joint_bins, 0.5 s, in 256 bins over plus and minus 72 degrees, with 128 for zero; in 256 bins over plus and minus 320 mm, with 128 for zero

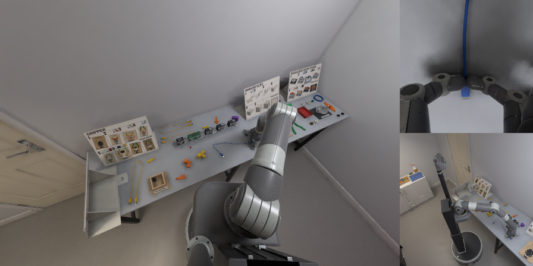R joints 26 81 1 67 -11 37 -41, 630 -270 5, 0 0 -100, 99 13 0, 0, tips 0 -14 157, 30 123 159, 0 9 158, -30 121 160. Torso joints 987. Base. Camera 11 159 1044, 56 2 -83, 4 -100 0

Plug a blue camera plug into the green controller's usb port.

128 128 128 128 128 128 128 0 128 129 128 128 130 126 128 128 128 128 130 126 128 128 128 128
